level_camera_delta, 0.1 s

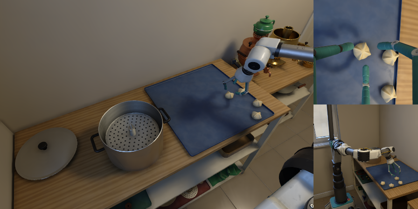R 394 717 794, -1 91 42, 100 -1 4, 55, tips 0 -34 199, 29 17 200, -29 17 200. Base. Camera 799, -3 72 69, 100 4 0

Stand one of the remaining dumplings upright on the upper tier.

R499511504480501497499i500500500m500500500 B500500500
